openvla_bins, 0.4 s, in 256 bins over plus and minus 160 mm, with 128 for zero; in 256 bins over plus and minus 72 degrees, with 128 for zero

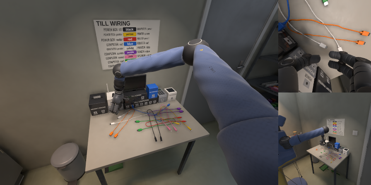R -178 147 907, -17 83 54, -32 47 -82, 22, tips 0 -23 159, 15 21 160, -15 21 160. Base. Head -17 32. Camera 1494, 0 -84 -54

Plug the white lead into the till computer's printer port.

139 126 123 131 72 97 37 128 128 128 128 128 128 128 128 128 128 128 128 128 128
